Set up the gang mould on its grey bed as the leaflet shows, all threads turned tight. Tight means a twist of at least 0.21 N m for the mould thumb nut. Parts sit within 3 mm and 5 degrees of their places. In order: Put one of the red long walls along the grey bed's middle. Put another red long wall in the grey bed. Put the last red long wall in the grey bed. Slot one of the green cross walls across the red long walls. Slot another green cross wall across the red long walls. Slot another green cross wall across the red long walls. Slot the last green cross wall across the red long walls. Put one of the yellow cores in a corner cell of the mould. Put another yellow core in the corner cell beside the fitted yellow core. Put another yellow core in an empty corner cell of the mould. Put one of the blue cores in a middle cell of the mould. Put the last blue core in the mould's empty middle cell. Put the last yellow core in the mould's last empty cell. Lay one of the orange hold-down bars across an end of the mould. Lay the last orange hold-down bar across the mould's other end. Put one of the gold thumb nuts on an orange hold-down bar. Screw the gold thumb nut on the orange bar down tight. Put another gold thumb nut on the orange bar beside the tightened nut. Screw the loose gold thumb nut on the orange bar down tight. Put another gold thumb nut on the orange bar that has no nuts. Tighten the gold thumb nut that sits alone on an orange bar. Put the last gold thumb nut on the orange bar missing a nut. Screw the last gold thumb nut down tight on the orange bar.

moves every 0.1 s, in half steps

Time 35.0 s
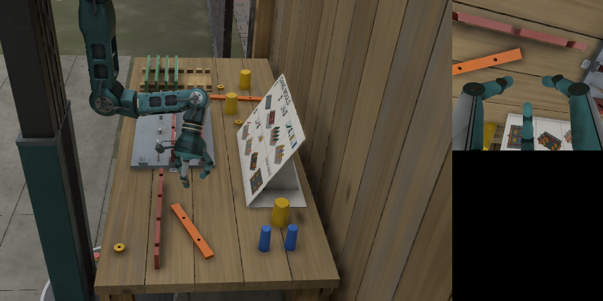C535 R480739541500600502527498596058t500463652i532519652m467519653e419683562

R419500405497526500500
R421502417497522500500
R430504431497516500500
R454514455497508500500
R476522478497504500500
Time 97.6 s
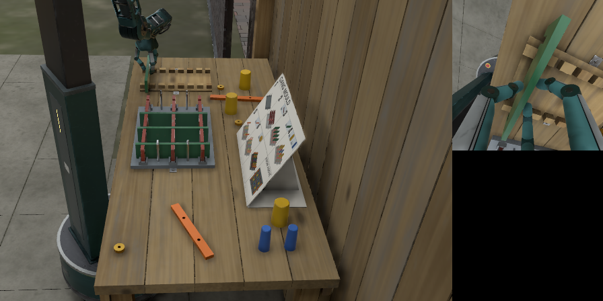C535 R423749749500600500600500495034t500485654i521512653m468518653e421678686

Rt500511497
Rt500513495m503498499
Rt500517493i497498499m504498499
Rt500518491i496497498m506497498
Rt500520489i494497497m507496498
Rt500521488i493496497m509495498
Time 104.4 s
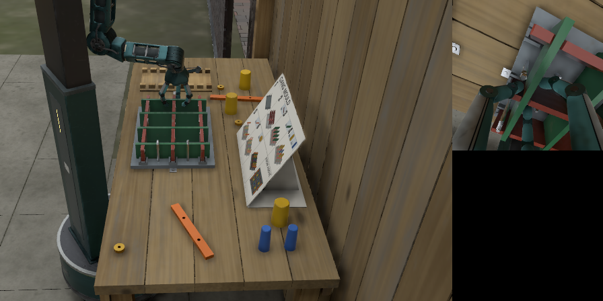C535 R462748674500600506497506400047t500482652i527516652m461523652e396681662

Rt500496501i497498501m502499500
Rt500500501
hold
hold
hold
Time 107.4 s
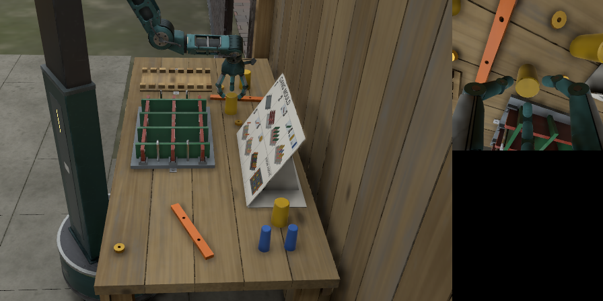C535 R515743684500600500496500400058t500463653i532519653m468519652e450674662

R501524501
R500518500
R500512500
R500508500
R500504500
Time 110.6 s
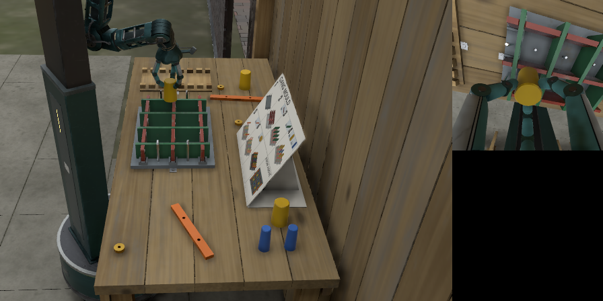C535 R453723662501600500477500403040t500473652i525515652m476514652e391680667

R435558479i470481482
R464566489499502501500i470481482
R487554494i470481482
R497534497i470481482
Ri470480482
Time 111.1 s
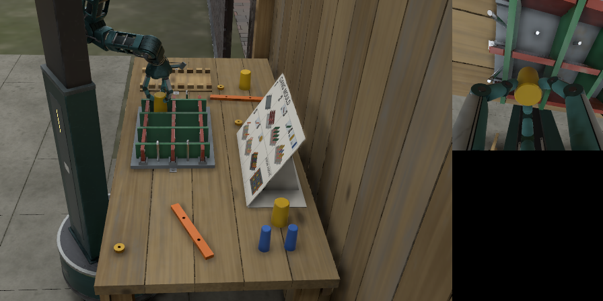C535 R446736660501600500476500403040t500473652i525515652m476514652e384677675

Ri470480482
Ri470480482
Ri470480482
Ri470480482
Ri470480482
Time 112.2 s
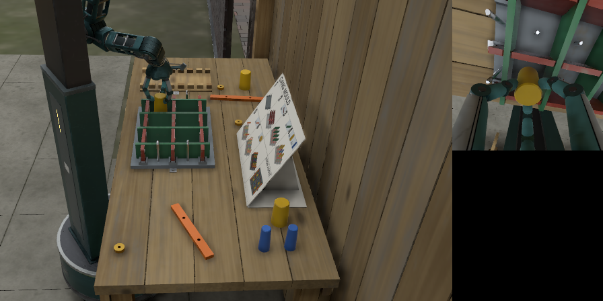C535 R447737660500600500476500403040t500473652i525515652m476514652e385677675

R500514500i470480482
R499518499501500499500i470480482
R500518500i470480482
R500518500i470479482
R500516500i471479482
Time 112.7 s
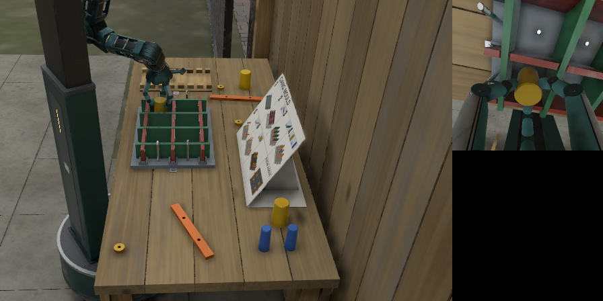C535 R447742660501600501476501403040t500473652i525515652m476514652e385677675

R500512500i471479482
R500508500i471479482
Ri471479482
Ri471479482
Ri471479482
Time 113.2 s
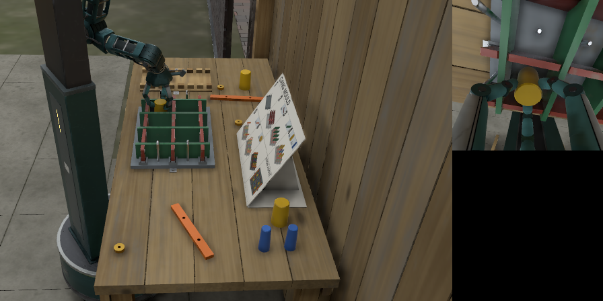C535 R447743660501600501476501403040t500473652i525515652m476514652e385677675

Ri471479482
Rt500513495i484489493m515491493
Rt500501500i499500500m501500500
Rt500499500i501500500m499500500
Rt500499500i501501500m499501500
Rt500498500i501501500m499501500
Rt500498500i502501500m498501500
Rt500492500i506503500m494503500
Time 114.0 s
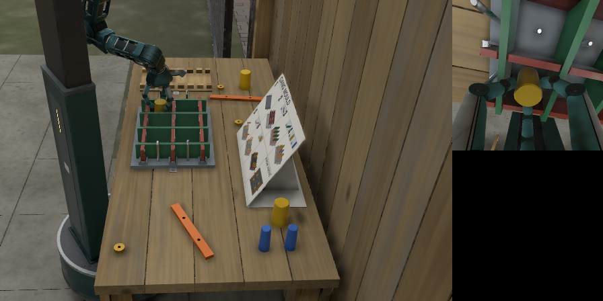C535 R447744660501600501476501403047t500469653i528516652m473516652e385677675

Rt500493500i505503500
Rt500495500i503502500
hold
hold
hold
R500488500
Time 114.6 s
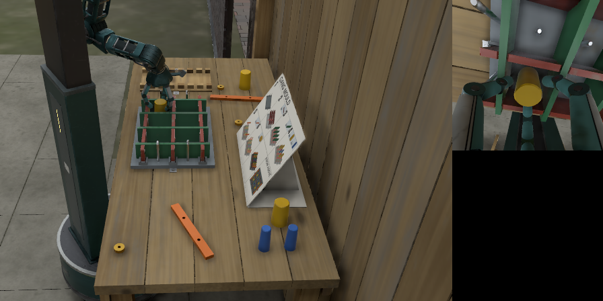C535 R447743660501600501476501403058t500463653i532519652m468519652e385677675

R500470500
R506446505
R515422513
R535412529
R561420552
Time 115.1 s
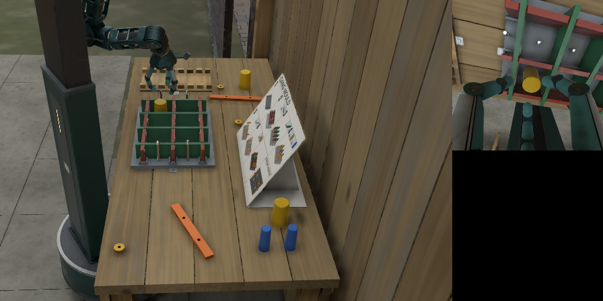C535 R452725665501600500476501403058t500463653i532519652m468519652e385678670

R581438571
R593456582500502500500
R598472589501504501500
R599482590501504501500
R599488590500504500500
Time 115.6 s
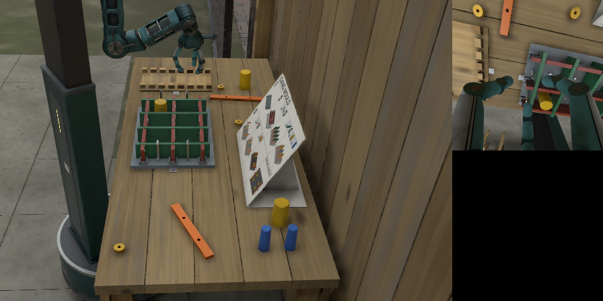C535 R477716687500600500474500403058t500463653i532519652m468519652e409683659

R599494590501504499500
R600498589501506499500
R602500587501506499500
R602500587501508499500
R600502586500508500500
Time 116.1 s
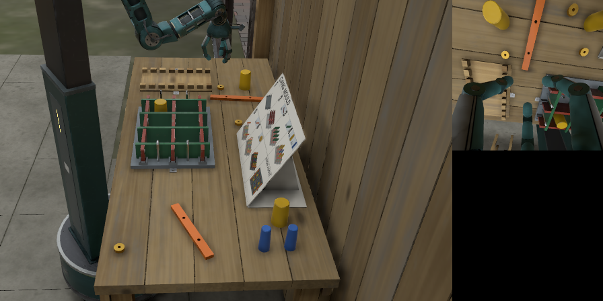C535 R503715712499600500468500405058t500463653i532519652m468519652e437678670

R600502586500508500500
R602502587501508499500
R596502582501506499500
R586500572501506499500
R568500553
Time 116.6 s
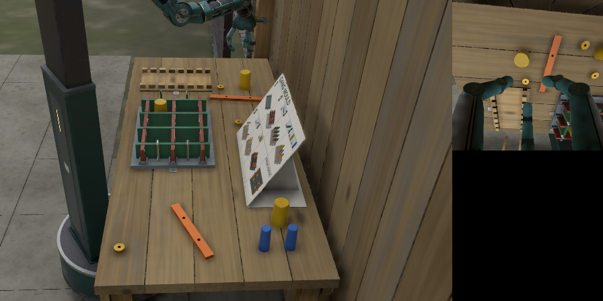C535 R527715735498600500463499407058t500463653i532519652m468519652e462662686

R547502535
R528502517500502497500
hold
hold
hold
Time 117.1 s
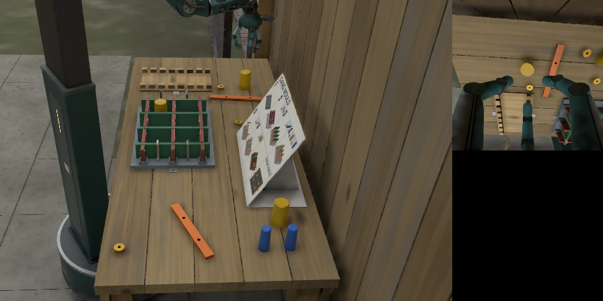C535 R532715738499600500462500408058t500463653i532519652m468519652e468654690

hold
hold
hold
R503500500
hold
hold
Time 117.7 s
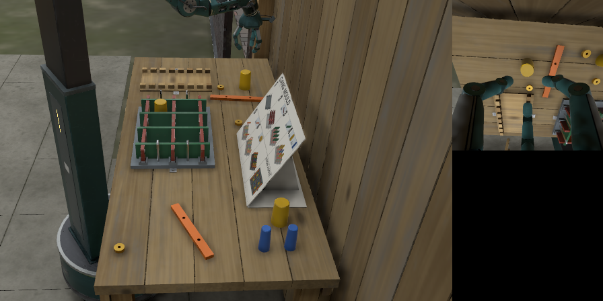C535 R533715738499600500462500408058t500463653i532519652m468519652e468654690

hold
R500506500
R500518500e499518499
R500532500e499536499
R500544500e499546499
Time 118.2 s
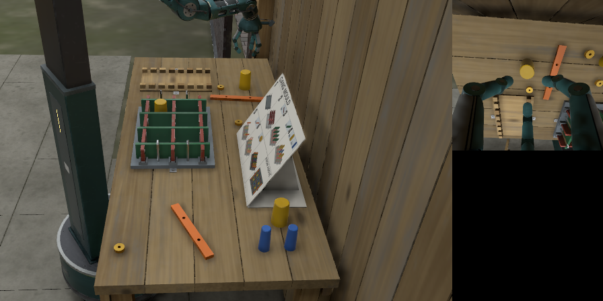C535 R533720738499600500462500408058t500463653i532519652m468519652e468657690

R500552500e500544500
R500552500e500544500
R500548500e500544500
R500542500e499544499
R500540500e499544499
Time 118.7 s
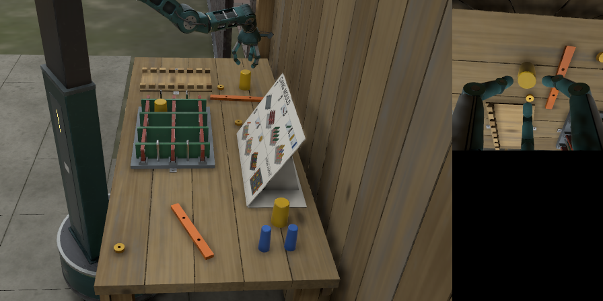C535 R533734738499600500462500408058t500463653i532519652m468519652e468669690

R500532500e499544499
R500518500e499532499
hold
hold
hold
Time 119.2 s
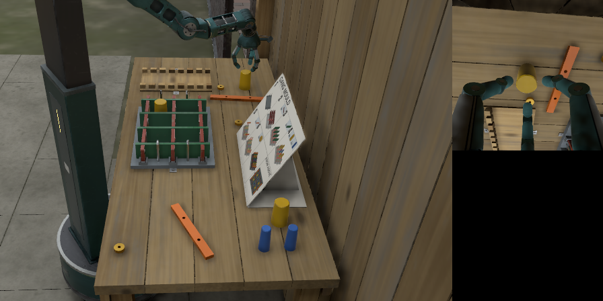C535 R533737738499600500462500408058t500463653i532519652m468519652e468676690

hold
hold
R499506501
R494512503501500499500
R494518503
R497524500
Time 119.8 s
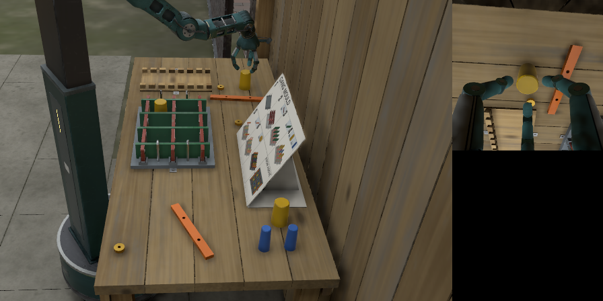C535 R532739738500600500462500408058t500463653i532519652m468519652e467677690

R500526500
R500528500
R501524501
R500518500
R500512500
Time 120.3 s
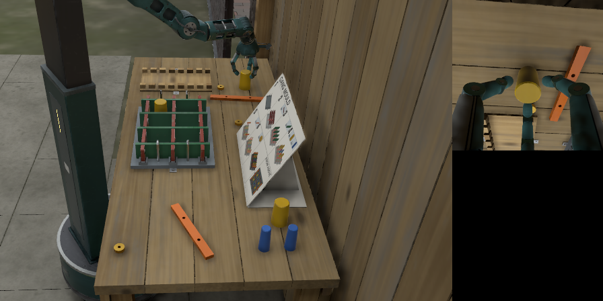C535 R532746739500600500462500408058t500463653i532519652m468519652e468676691

R499510499
hold
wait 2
R500500500
Rt500503500i498499500m502499501
Rt500505500i496498500m504498501
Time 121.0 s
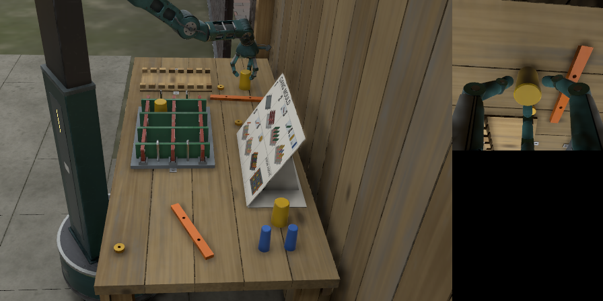C535 R532747738500600501462501408057t500464653i532518652m468518652e468675691

Rt500505500m504498500
Rt500505500i496498500m505497500
Rt500505500i496498500m505497500
Rt500505500i496498500
Rt500501500i496498500m505497500
Rt500505499i495497499m506497498
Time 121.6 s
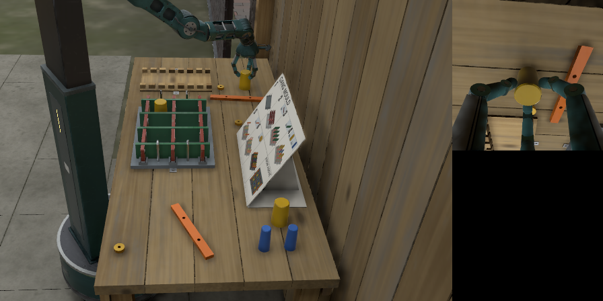C535 R532747738500600501462501408042t500471653i526515653m475515653e468675691

Rt500514494i483490493m518490492
Rt500524489i473484485m528484484
R500496500t500526487i470482482m531482481
R500476500t500525488
R497452494m530483483
R485430481
R468418460
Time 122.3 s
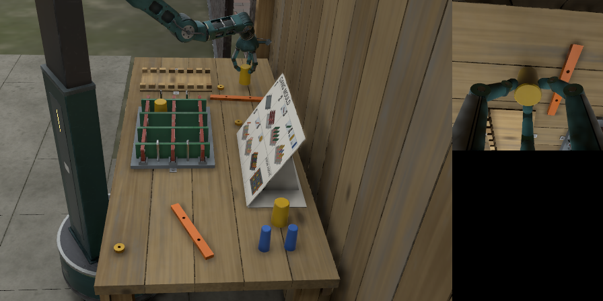C535 R531738737500600501462501407040t500472652i525515652m476514652e465679689

R450426436
R437440418499502501500
R426456406499504501500
R422468399499504501500
R419480396499508501500
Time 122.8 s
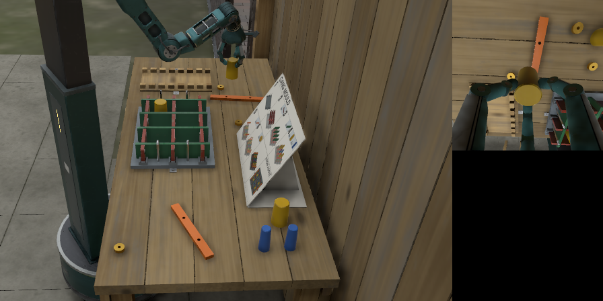C535 R514723715501600501460501408040t500472652i525515652m476514652e451694675

R419486396499510501500
R419492396500512503500
R417498395499514504500
R417500395497516503500
R419502396499516501500
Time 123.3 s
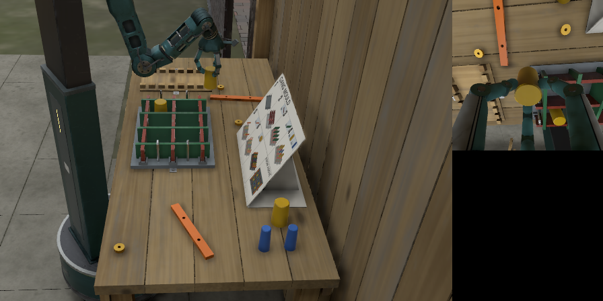C535 R492721686501600501449501414040t500472652i525515652m476514652e430703662

R419506396499516501500
R422514399499516501500
R437540418499514501500
R453564441499510501500
R474566469499506501500
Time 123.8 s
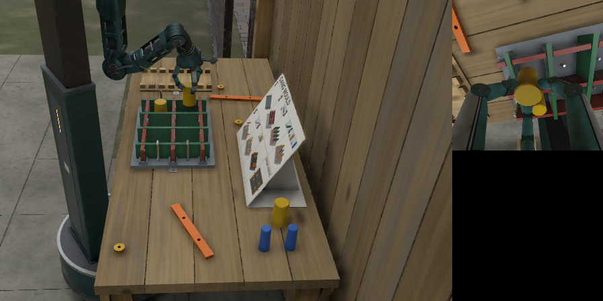C535 R473729663501600501438501422040t500472652i525515652m476514652e407705661

R491552489
R499530499
hold
hold
hold
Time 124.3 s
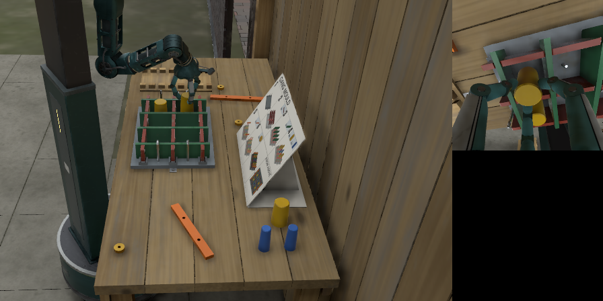C535 R472736661500600501437500422040t500472652i525515652m476514652e402704662

R500500500
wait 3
R500498500
hold
hold
R500498500
hold
R500498500
hold
hold
R499502501
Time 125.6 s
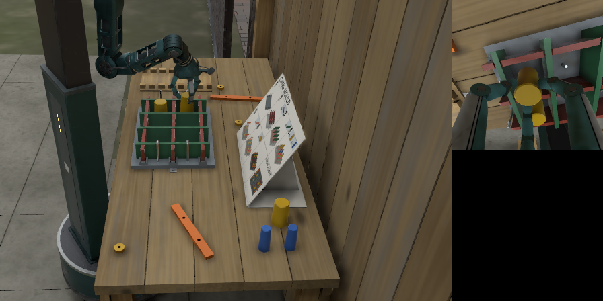C535 R472736662500600501437501422040t500472652i525515652m476514652e402704662

R499504501499500499500
R499510501
R500514500
R500516500
R500516500
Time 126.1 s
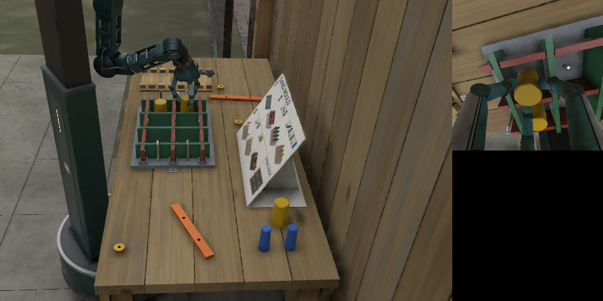C535 R472739662501600500437500422040t500472652i525515652m476514652e400704662

R500516500
R500518500
R499516501
R500512500
hold
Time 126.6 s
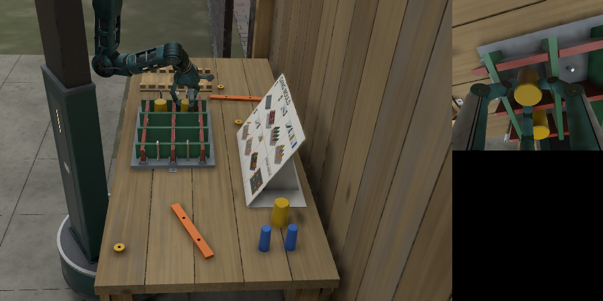C535 R472743662501600500437500422040t500472652i525515652m476514652e399704663

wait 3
Rt500520492i476485487m524486488
Rt500508497i490494496m510494496
Rt500499500i500500501m500500501
Rt500499500i501501500m499501500
Rt500499500i501501500m499501500
Rt500499499i502501499m498501499
Rt500495500i504502500m496503500
Rt500493500i506503500m494504500
Ri504502500m495503500
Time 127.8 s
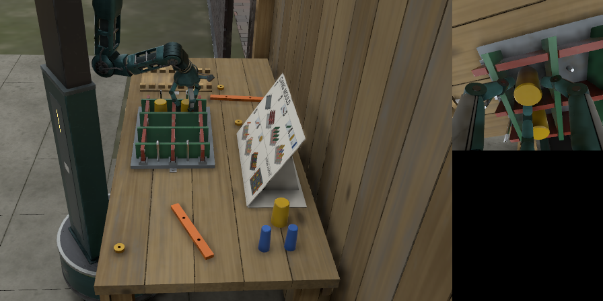C535 R472743662501600500437500422055t500465652i531518652m470518652e399704663

hold
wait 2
R500498500
R500482500
R503464503
R528458514500494500500
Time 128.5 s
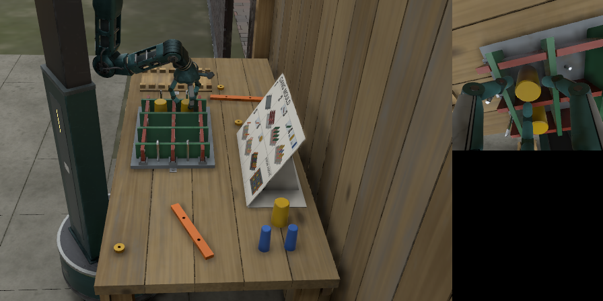C535 R472739662501600500437500422058t500463652i532519652m468519652e400704662

R558460526500488500500
R589476535499480501500
R612492537500474503500
R625498532501470501500
R628500522501472499500
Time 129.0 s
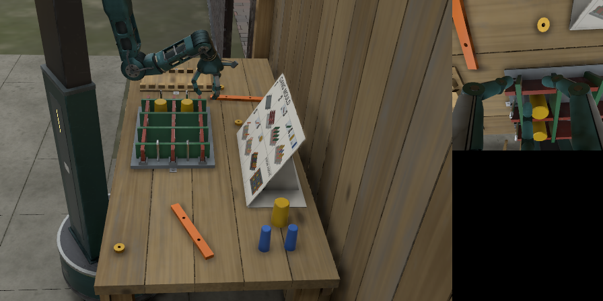C535 R497734670500600499454499411058t500463652i532519652m468519652e429703659

R628500511501476499500
R629498498501480499500
R628498484501486499500
R625500473501490499500
R612502466
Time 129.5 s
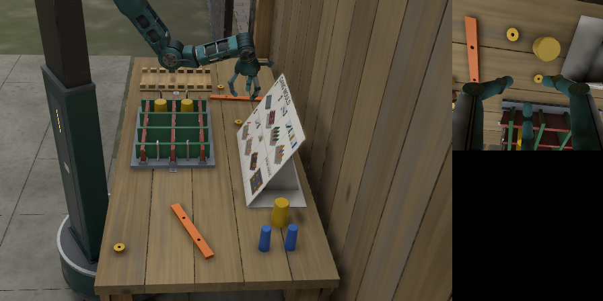C535 R531734669499600500469500405058t500463652i532519652m468519652e462689657

R592502464500498497500
R561508472
R532516483
R511514491
hold
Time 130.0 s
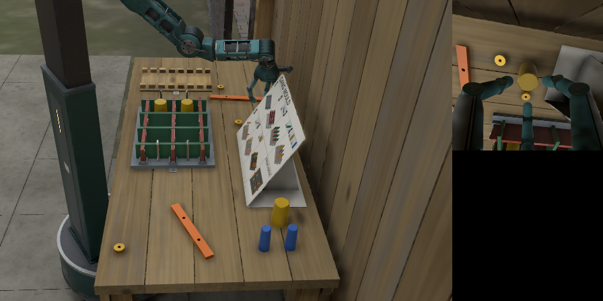C535 R546736664499600500470500404058t500463652i532519652m468519652e475676653

R500502500
hold
hold
hold
R500508500
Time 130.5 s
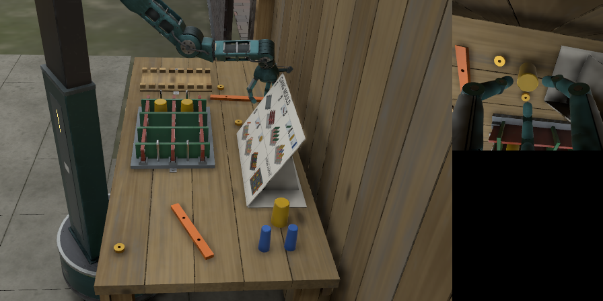C535 R546737664500600500470500405058t500463652i532519652m468519652e475676653

R500514500
R501520499
R501522499
R500526500
R500526500
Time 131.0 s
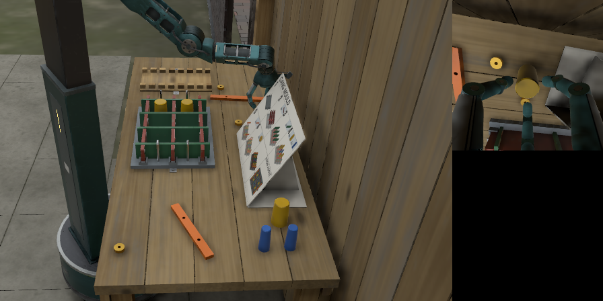C535 R546743664500600500470500405058t500463652i532519652m468519652e476676653

R500524500
R500520500
R499514501
R500508500
hold
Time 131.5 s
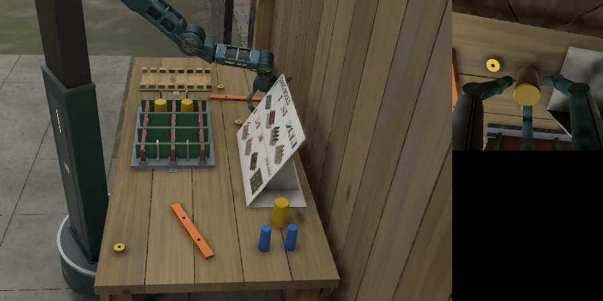C535 R546747664500600500470500405058t500463652i532519652m468519652e477674653

R500500500
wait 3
Rt500502500i498499500m502499500
Rt500504500i496498500m504498500
Rt500504500
Rt500504500i496498500m504498500
Rt500504500i496498500m504498500
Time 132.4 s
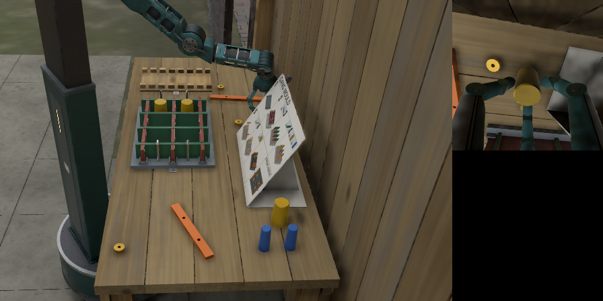C535 R546747664500600500470500405050t500467652i529517652m471517652e477674653

Rt500504500i496498500m504498500
Rt500504500i496498500m504498500
Rt500502500i496498500m499500500
Rt500508497i490494496m511494496
Rt500517493i478488489m522487489
R500496500t500525488i470483482m531482482
R500478500t500524489
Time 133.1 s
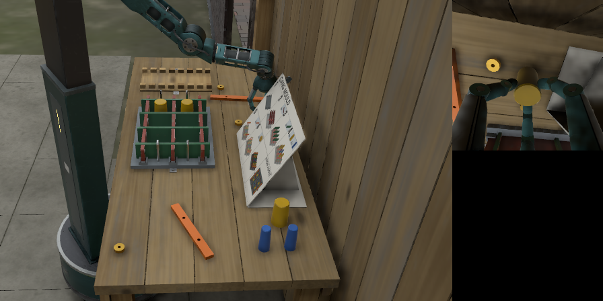C535 R546747664500600500470500405041t500472652i524514652m475515652e477675653

R497458500
R485440502501500496500t500522490m529483483
R466430504501500493500
R444434506501500493500
R424442506500502494500
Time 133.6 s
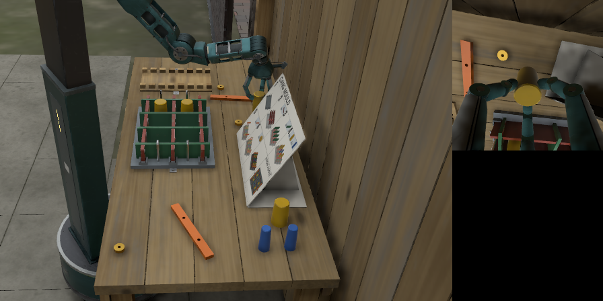C535 R540732664505600501470502404040t500472651i524514652m475515652e467685654

R404452502500506494500
R388460495501508493500
R377470483501514493500
R377478472501518493500
R382486455501524496500
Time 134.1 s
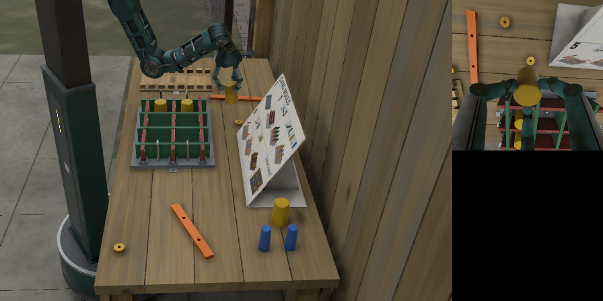C535 R510722661512599500461505408040t500472651i524514652m475515652e440700655

R390492440501528499500
R403498422500534500500
R415500409500540500500
R427500396500544500500
R441500387499546501500
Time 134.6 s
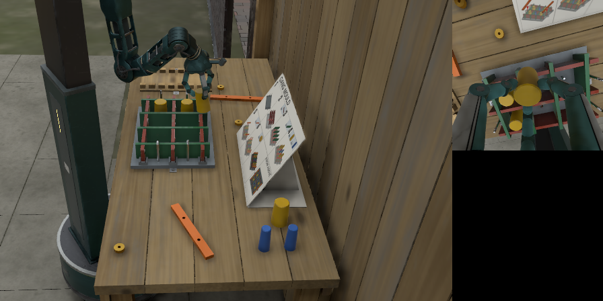C535 R485720639514599497433507426040t500472651i524514652m475515652e419704655

R455506380497546503500
R466516380499544504500
R478538399505536510500
R490560428509526517500
R497564459509514517500
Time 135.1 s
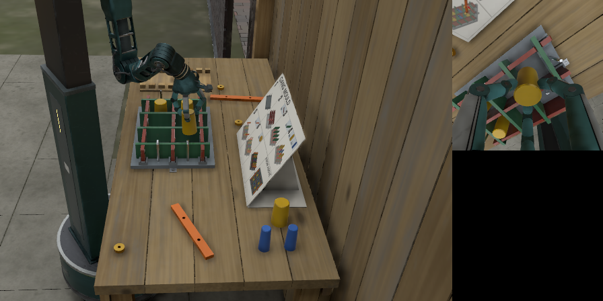C535 R476728613505600497411503454040t500472651i524514652m475515652e420704650

R501552482506506511500
R501530496
hold
hold
hold
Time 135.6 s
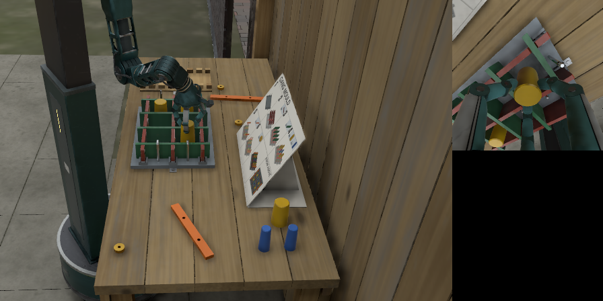C535 R476736611500600500410500456040t500472651i524514652m475515652e421704649

hold
R499504501
R499508501499500501500
R499512501
R500514500
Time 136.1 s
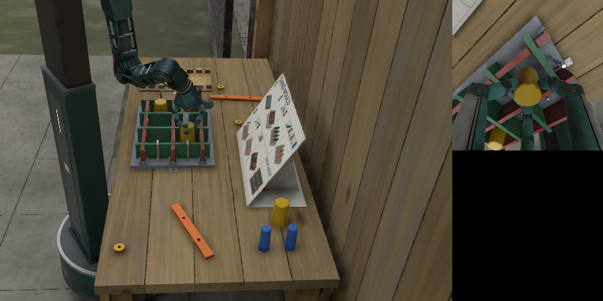C535 R476738611499600499410499456040t500472651i524514652m475515652e420704650

R500516500
R500516500
R500516500
R499518501
R500516500i471485483
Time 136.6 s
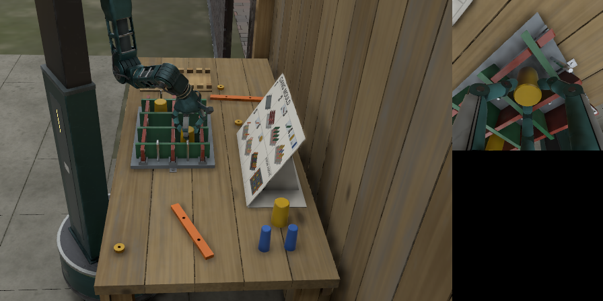C535 R476743611499600499410499456040t500472651i524514652m475515652e419704651

R500510500i471485483
R500504500i471485483
Ri471485483
R499502501i471485483
Ri471485483
Rt500517493i477488489m523487489
R500502500t500506498i492496497m508495497
Rt500499500i501500500m499500500
Rt500499500
Rt500498500i501501500m499501500
